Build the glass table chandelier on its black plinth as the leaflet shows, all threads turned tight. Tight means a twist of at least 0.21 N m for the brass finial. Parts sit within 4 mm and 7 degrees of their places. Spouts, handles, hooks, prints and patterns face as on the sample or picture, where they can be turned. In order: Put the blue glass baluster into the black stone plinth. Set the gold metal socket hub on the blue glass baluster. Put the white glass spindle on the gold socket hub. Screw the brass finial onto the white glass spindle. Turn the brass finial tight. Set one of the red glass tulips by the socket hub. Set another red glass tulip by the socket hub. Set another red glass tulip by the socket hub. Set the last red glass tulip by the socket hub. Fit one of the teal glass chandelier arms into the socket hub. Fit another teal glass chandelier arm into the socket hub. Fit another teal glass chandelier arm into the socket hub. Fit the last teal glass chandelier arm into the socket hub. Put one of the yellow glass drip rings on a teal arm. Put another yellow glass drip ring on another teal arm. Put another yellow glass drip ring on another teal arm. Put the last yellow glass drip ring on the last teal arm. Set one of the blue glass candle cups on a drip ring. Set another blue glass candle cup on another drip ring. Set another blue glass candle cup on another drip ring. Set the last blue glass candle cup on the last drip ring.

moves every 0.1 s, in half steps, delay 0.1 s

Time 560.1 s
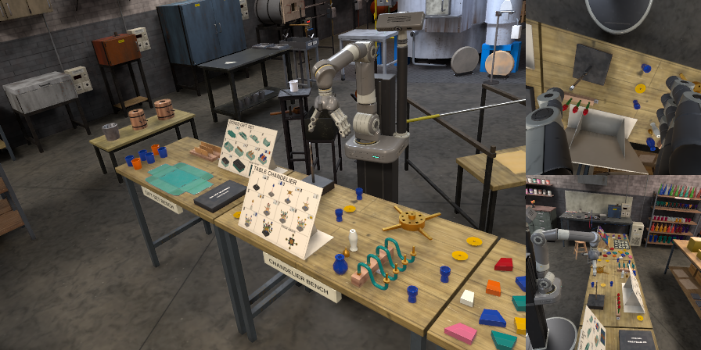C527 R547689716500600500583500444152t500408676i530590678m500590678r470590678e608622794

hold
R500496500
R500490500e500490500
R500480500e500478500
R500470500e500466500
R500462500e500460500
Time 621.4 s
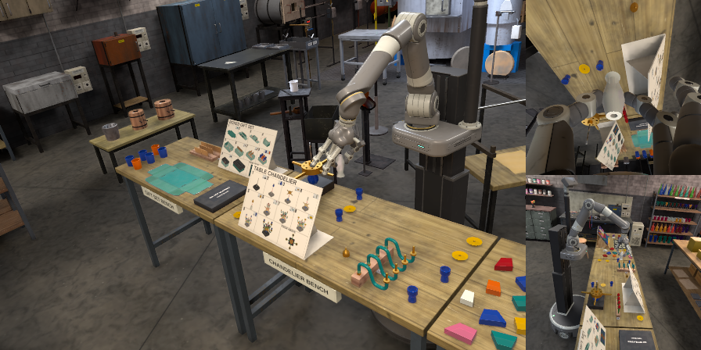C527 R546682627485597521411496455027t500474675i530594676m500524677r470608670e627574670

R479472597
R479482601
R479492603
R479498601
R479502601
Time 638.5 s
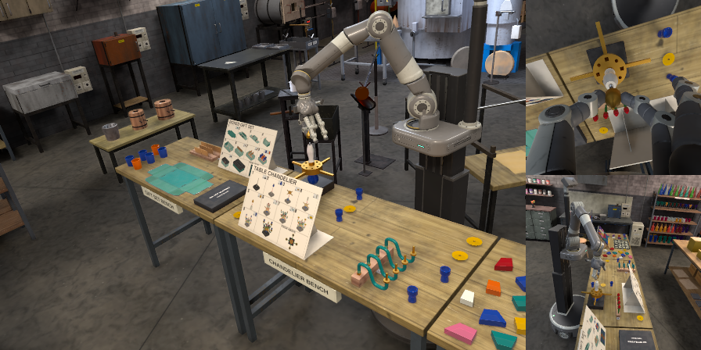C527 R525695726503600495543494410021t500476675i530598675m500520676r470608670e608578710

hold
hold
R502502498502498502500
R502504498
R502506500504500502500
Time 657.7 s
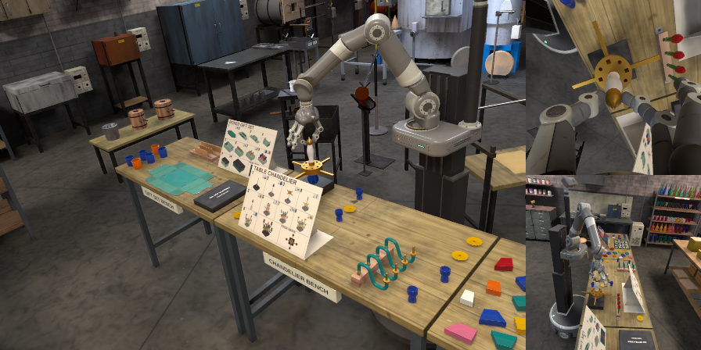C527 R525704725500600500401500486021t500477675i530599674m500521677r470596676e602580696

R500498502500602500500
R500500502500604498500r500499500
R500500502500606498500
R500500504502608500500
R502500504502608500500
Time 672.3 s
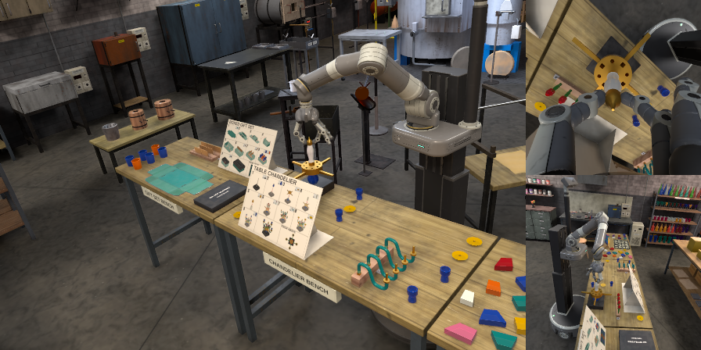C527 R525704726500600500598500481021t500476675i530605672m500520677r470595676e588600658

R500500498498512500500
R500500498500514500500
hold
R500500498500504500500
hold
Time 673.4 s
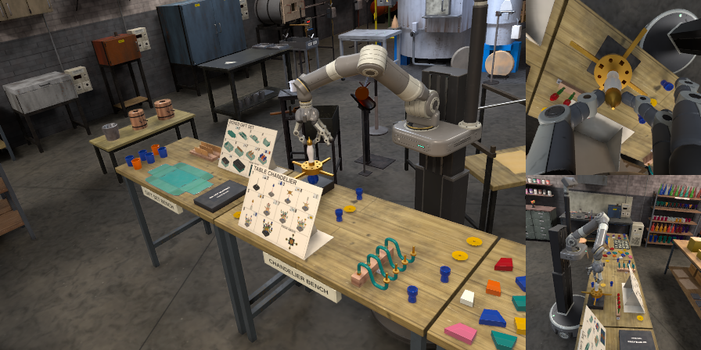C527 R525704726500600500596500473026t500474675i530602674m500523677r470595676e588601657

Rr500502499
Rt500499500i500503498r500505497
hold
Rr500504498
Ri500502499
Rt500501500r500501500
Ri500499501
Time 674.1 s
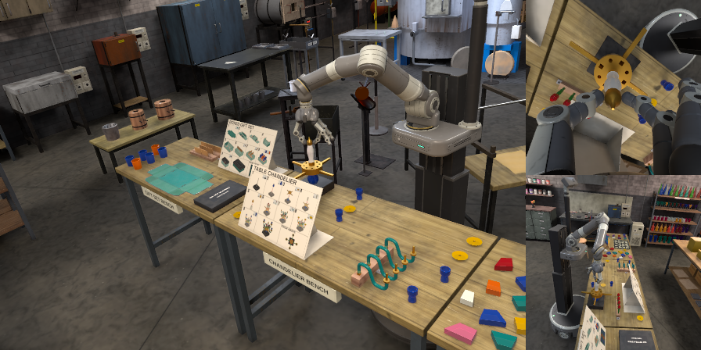C527 R525704726500600500596500473027t500473676i530606671m500523677r470600673e588601657

R500498500i500499500
Rt500504501i500518486m500497501r500524484
R500498500t500504500
Rt500499500m500496500
Rt500508497i500506494m500488495r500504497
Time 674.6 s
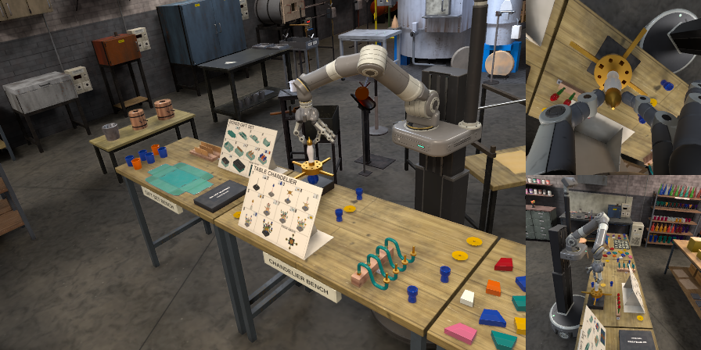C527 R525704726500600500596500473025t500474676i530622660m500523679r470623659e588601657

Rt500518493i500498502m500474488r500497502
Rt500526489i500493506m500464482r500492507
R500498500500504500500i500492506r500491507
R500498500500508500500t500525489i500491507m500464482r500493505
R500498500500512500500i500492506r500494504
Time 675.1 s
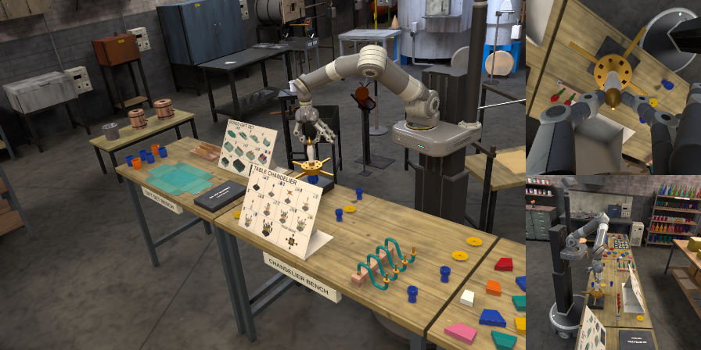C527 R525704726500600500595500470021t500477675i530614665m500520677r470613667e587602657

R500498500500514500500i500492505r500493504
R502498500500514500500i500493505r500493504
R502496500500514500500r500493504
R502498500500514500500i500496502r500493504
R502498500500514500500i500500499r500493503
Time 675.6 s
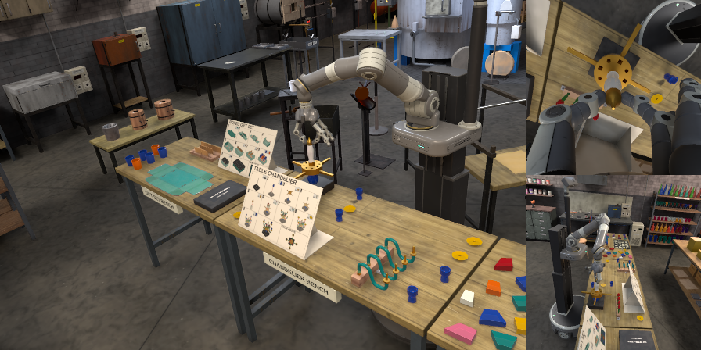C527 R525704726500600500592500460020t500477675i530607671m500521677r470604672e587603656

R502496500500512500500
Ri500497502r500496502
Ri500492504r500496502
hold
Ri500497502
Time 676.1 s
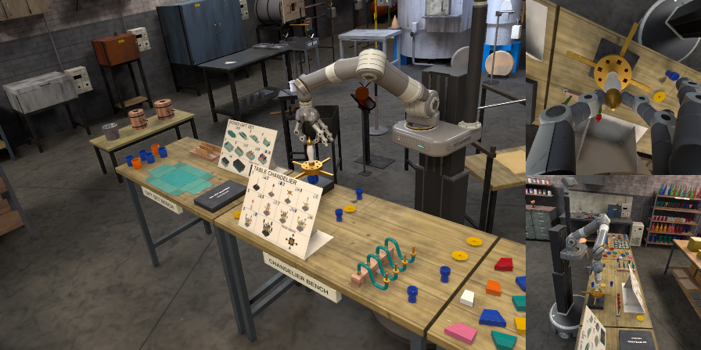C527 R525704726500600500589500455020t500477675i530599675m500520677r470595676e586604655

R500496498t500513496i500502499m500481493r500501500
Rt500499500i500504498m500499500r500502499
Rt500498500m500501500
Rt500498500m500502500
Rt500497499m500503499
R500500500t500495500i500507496m500506500r500508496
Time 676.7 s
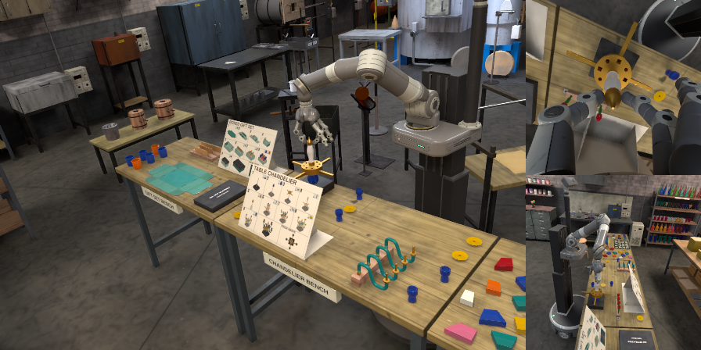C527 R525704726500600500589500454026t500474676i530602673m500523678r470597675e586604655

Rt500494500i500514491m500506500r500516491
Rt500496500i500515490r500519488
Ri500513490r500516489
Ri500510492r500513490
Ri500507494r500509493
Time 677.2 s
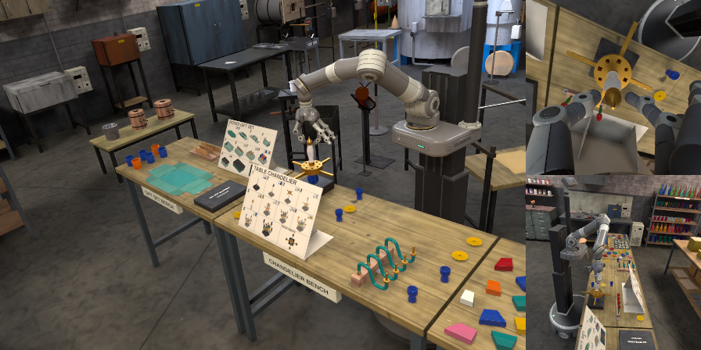C527 R525704726500600500589500454038t500468675i530620661m500529678r470618662e586604655

Rr500506495
Ri500502498
hold
hold
R500488500
R500476500
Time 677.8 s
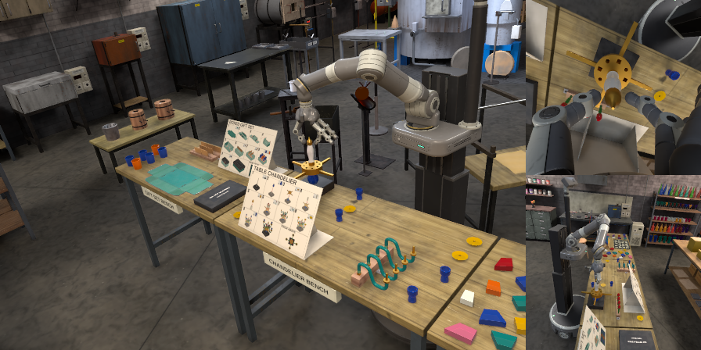C527 R525703726500600500589500454038t500468675i530624657m500529678r470624657e586604655

R500466500
R500458498
R494458492498496500500
R485464483496492498500
R468488466494482496500
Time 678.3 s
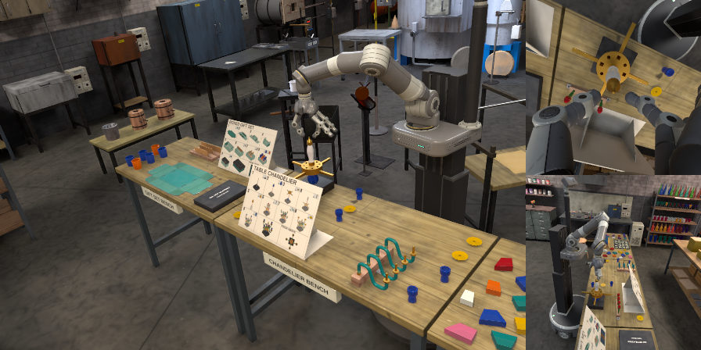C527 R524693724500600499590499456038t500468675i530624657m500529678r470624657e590600656

R451512446490472496500
R441526433486466497500
R436534429484462499500
R438540429484464501500
R441544431484466501500
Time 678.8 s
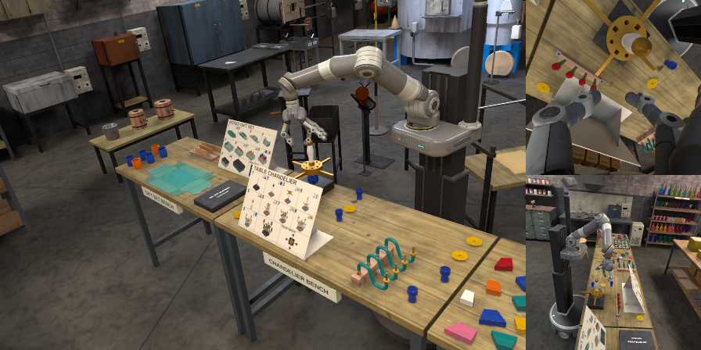C527 R508699706506599487599493488038t500468675i530624657m500529678r470624657e582604661

R445550437486468501500
R449558444486470503500
R458566454488476503500
R468570462490482502500
R477574471492488504500
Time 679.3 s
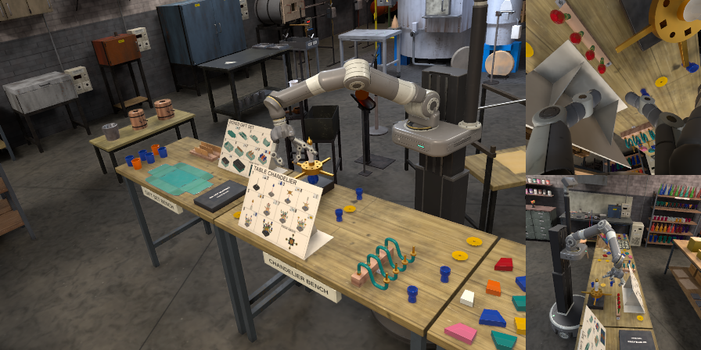C527 R496714692511597479599492514038t500468675i530624657m500529678r470624657e573614664

R483576481494492504500
R489572489496494502500
R494566496
R498550498
R500530500500500502500
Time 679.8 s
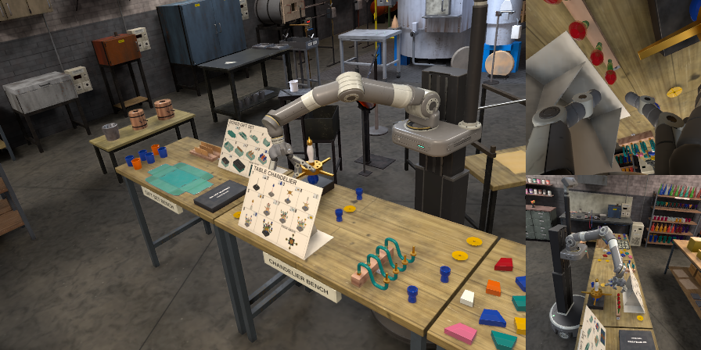C527 R492733688511596476598494520038t500468675i530624657m500529678r470624657e566626665

R502514500
hold
R500500500
hold
R500500500
R498506500
R496516500
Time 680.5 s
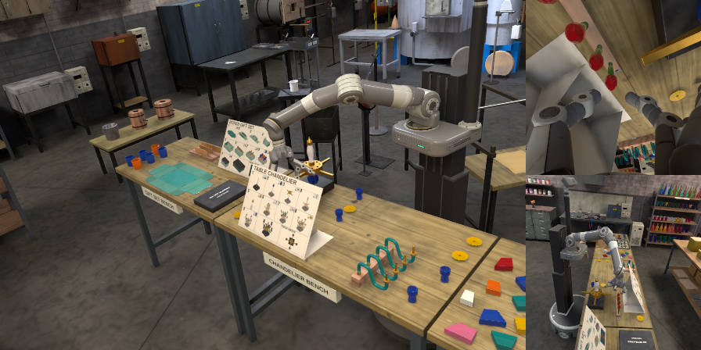C527 R492736688510596475598495520038t500468675i530624657m500529678r470624657e565628665

R496526500
R498534500t500503500m500497500
R500532500t500505499i500498502m500492498r500498502
R500528502t500502500i500501500m500498500r500501500
R500518500t500506499i500498502m500490498r500498502
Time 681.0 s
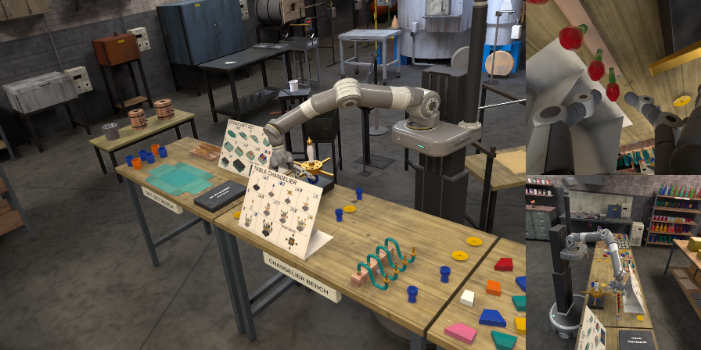C527 R492744688510596475598495520031t500471675i530624658m500525677r470624658e563633666

R502512500t500514496i500495505m500480493r500494505
Rt500502500i500499500m500497500r500499500
Rt500496502i500503497m500509503r500505496
Rt500500501i500504496m500501502r500507494
R500502502t500511497i500497503m500483494r500503497
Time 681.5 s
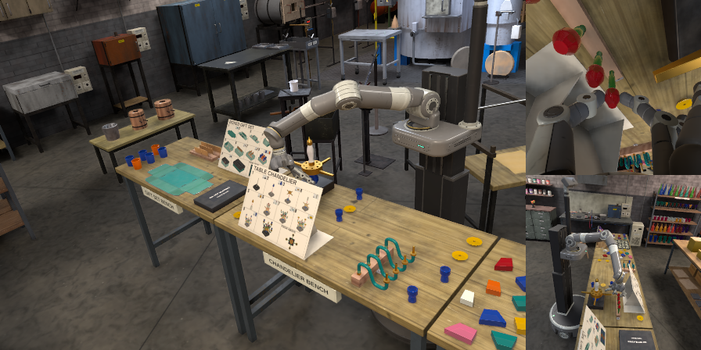C527 R492746688510596475598495520023t500474675i530622659m500521677r470619662e563634665

Rt500521492i500492506m500467485r500496503
R500500500t500500501i500501499m500501500r500502498
Rt500509497i500499500m500488496r500503497
Rt500518493i500495504m500475489r500502498
Rt500524490m500466483r500496503
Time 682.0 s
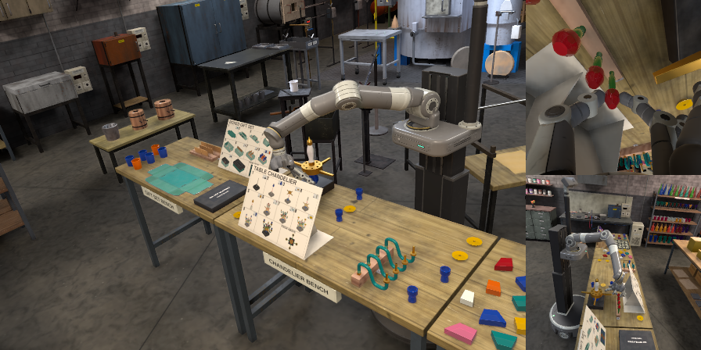C527 R492747688510596475598495520018t500476675i530620660m500518676r470618663e563634665

Rt500523490i500492506r500495504
Rt500523490i500492505r500496503
Ri500492505m500467483r500497502
Ri500492505
R500498500i500492505r500498501
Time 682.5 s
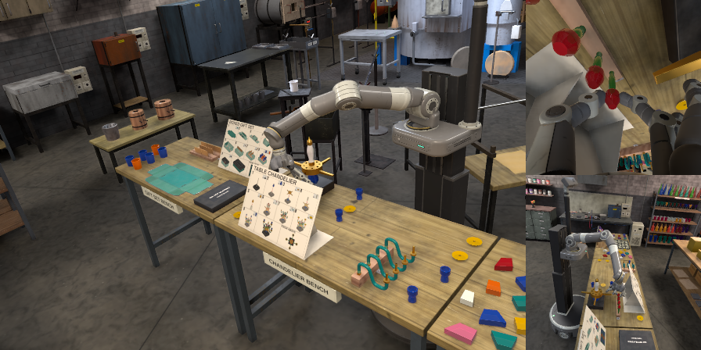C527 R492747688510596475598495520016t500477675i530609668m500517676r470610669e563634665

R500490500i500492505r500498501
R500478500i500491504r500497502
R500468500i500493503r500495503
R500460500
R500448500i500498501r500498501
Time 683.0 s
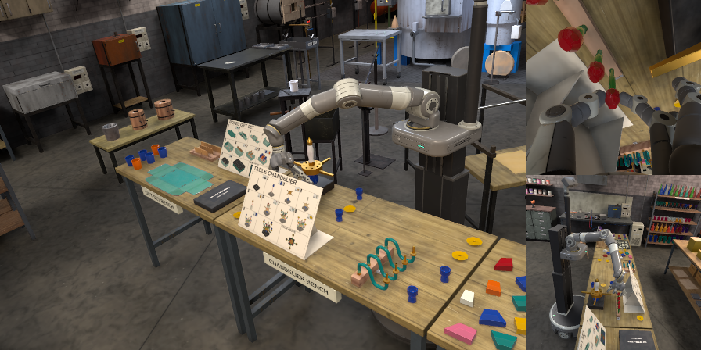C527 R492742688510596476598495520016t500477675i530596675m500517676r470606671e564631665

R500434502r500498501
R500416502
R500402504
R500396508t500523490r500498501
R499394512
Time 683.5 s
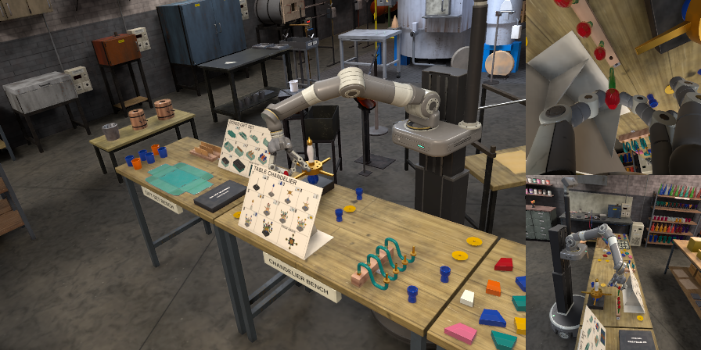C527 R492722688510596476598495520016t500477675i530595676m500517676r470602673e569620666

R499396518500502498500
R499398526500504498500
R498404538500504500500r500498501
R499416556500504500500
R498446578500508500500
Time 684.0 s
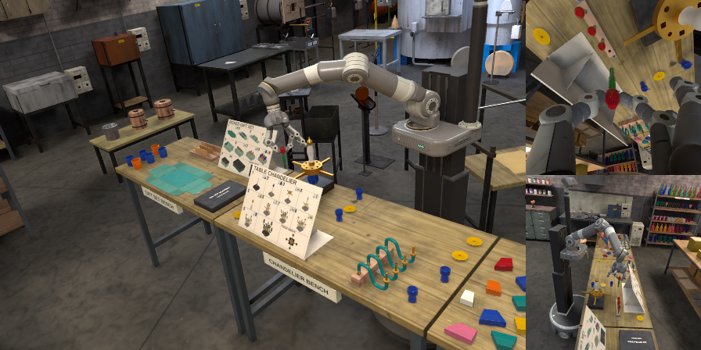C527 R491693695509597476598495518016t500477675i530595676m500517676r470601674e574609672

R499480596500510500500
R513504601500510498500
R531516597500512498500
R554520583500514500500
R575520568500514502500e522472499
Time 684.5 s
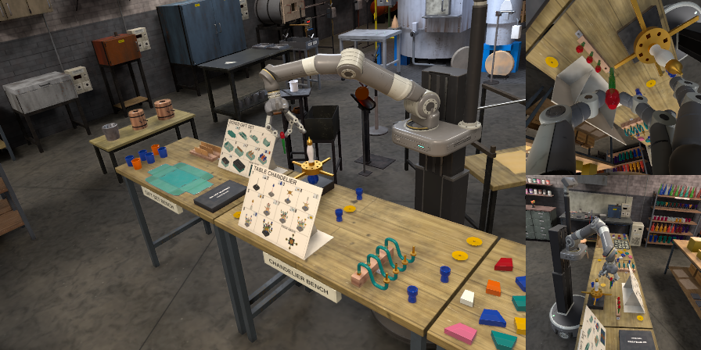C527 R496688722507597475600494507016t500477675i530595676m500517676r470599675e573606686

R589520550500512500500
R592522536502510500500
R585532528502508500500
R575544522502506498500
R553556517502506498500
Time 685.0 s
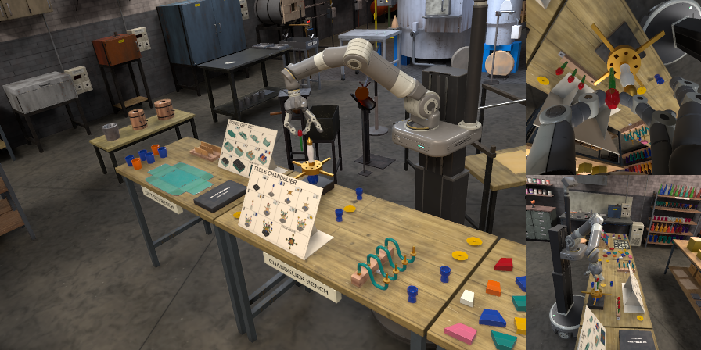C527 R519696734503597474600496497016t500477675i530595676m500517676r470599675e581597683

R529560511
R514548503
R504530502500500498500
R500514500
R500504500
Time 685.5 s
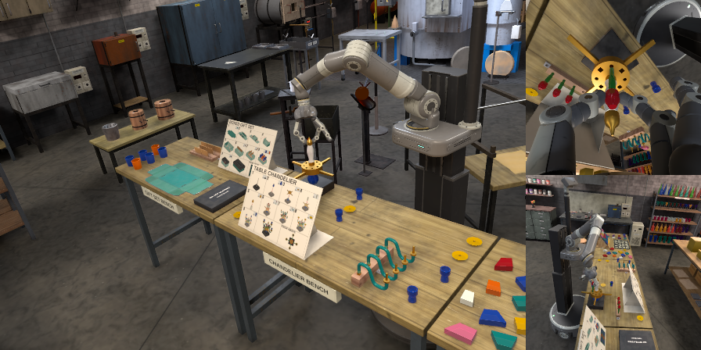C527 R525708736504597474600495495016t500477675i530595676m500517676r470599675e578601683

hold
hold
R500500498
R500502498500500502500
R502506498
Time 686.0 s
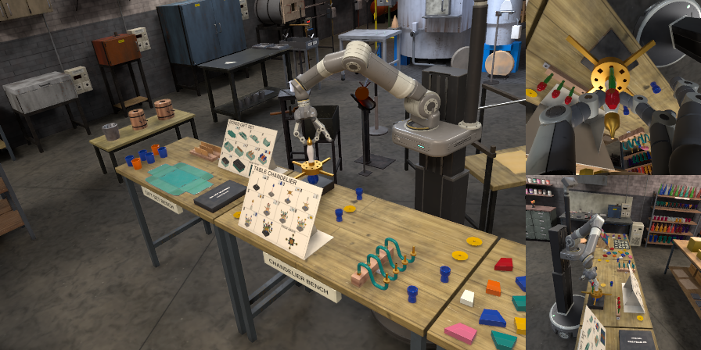C527 R525709736503597474600495495016t500477675i530595676m500517676r470599675e578601683

R502506498500500502500
R502508496500500502500
R502510498
R502510500
R500510500
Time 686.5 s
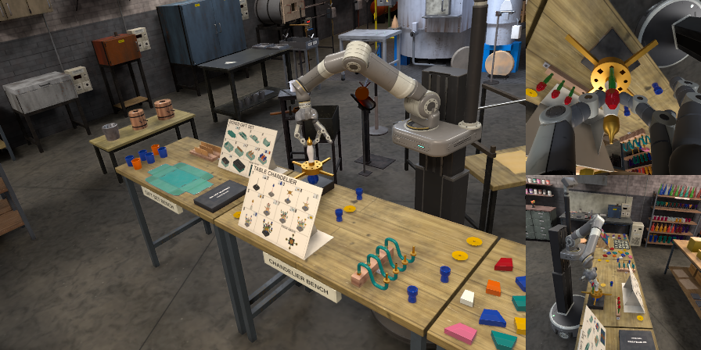C527 R526711736502597474600497495016t500477675i530595676m500517676r470599675e578601682

R500510500
R500510500
R500510500
R500510500
R500508500
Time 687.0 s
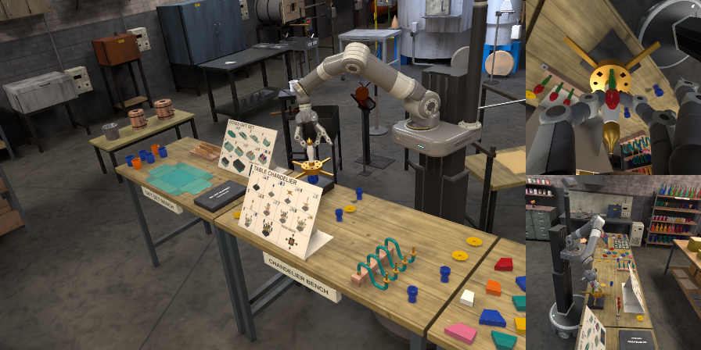C527 R526714736502597474600497495016t500477675i530595676m500517676r470599675e576603682

R500508500
R500510500
R500510500
R500508500
R502506500
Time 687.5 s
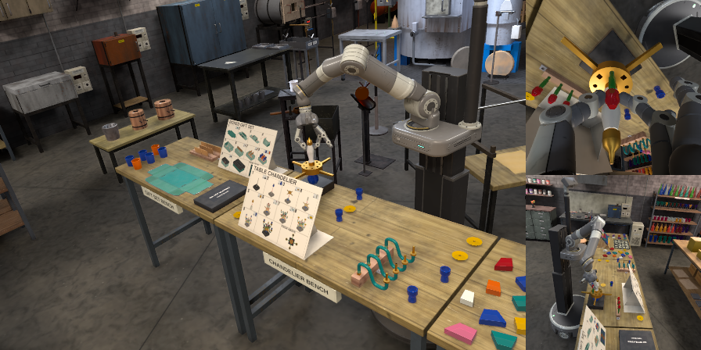C527 R526717736502597474600497495016t500477675i530595676m500517676r470599675e575604682

R502506500
R500504500
R500502500
hold
R500500500
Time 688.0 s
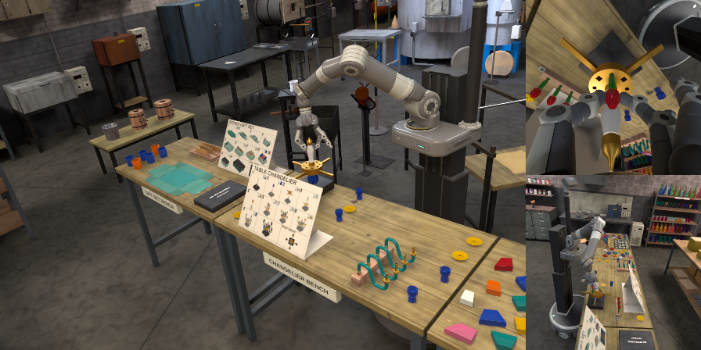C527 R526718736502597475600497495016t500477675i530595676m500517676r470599675e575604682

hold
hold
Rm500469485r500499500
Rt500511496m500484494
R500498500t500499500m500499500r500501500
R500496500t500498500m500501500r500501500
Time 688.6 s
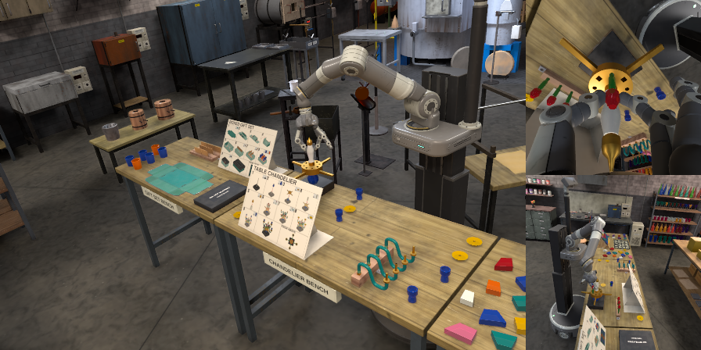C527 R526718736502597474600497495017t500477675i530595676m500518677r470598675e575604682

Rt500497500m500502500
R500496500t500497500m500503500
R500494500t500495500i500510495m500507500r500508495
R500488500i500519489m500507500r500513492
R500478500t500497501i500520488m500506501r500514491
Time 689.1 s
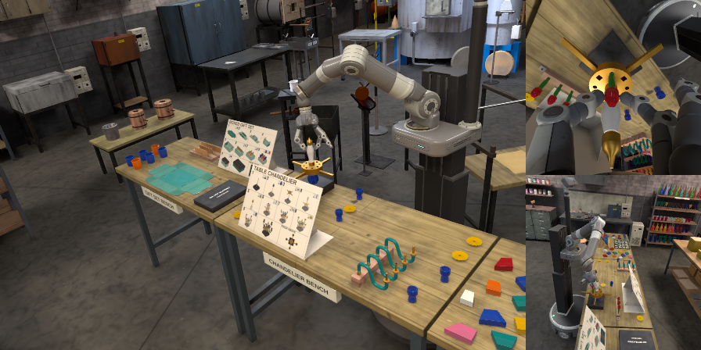C527 R526717736502597474600497495025t500473675i530596675m500522677r470601674e575604682

R502466500i500519487r500514490
R500454500i500513491m500502501r500512491
R490444500500496500500t500499500i500508494r500510492
R478440501500492500500t500499500i500504497m500502500
R446450507502484500500i500501499r500503497
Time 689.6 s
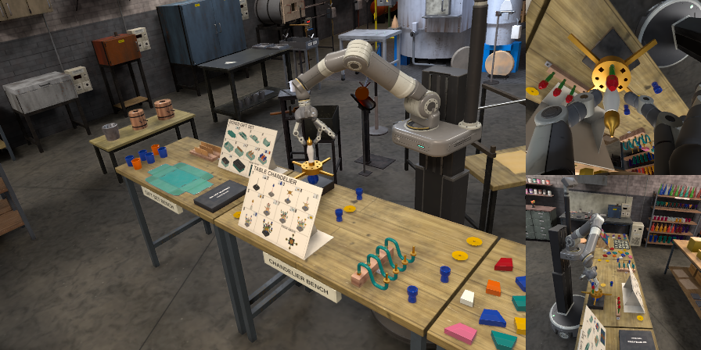C527 R524705736502597475600497496035t500470676i530623658m500528678r470622659e580598683

R416468510502474500500t500499500i500502498
R398494507502468498500
R396512501500466500500r500504497
R401522483500464500500i500503497
R408524462500462500500r500503497
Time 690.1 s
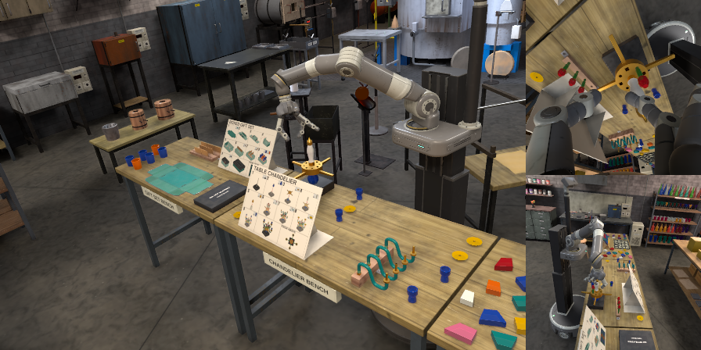C527 R503700737509597478598496520037t500469676i530622659m500529678r470622660e570609691

R423526438500462502500
R438526419498462502500
R454530410498466500500
R464536414498472500500
R470550427498478500500
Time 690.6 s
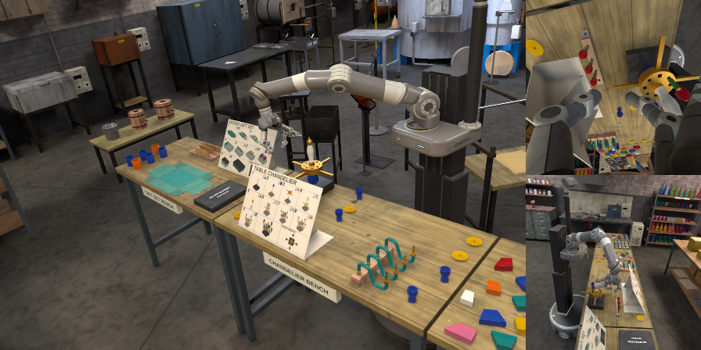C527 R483708717518597482583494556037t500469676i530622659m500529678r470625657e560628692

R475562445498482500500
R478572463498488500500
R483574477498494500500
R487572487498496502500
R490566494
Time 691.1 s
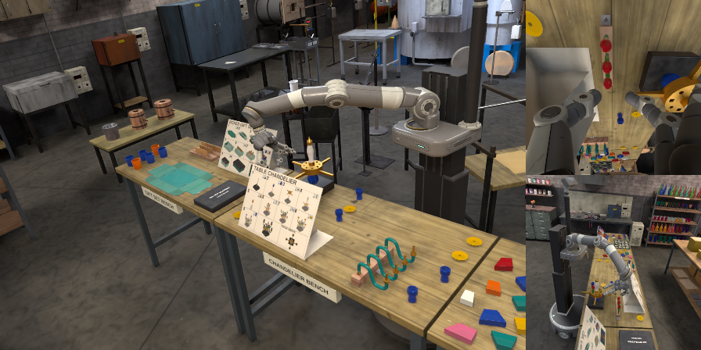C527 R477727705522596484575494566037t500469676i530622659m500529678r470625657e555643691

R494548498
R498530500
R498514500
R500504500500500500500
hold
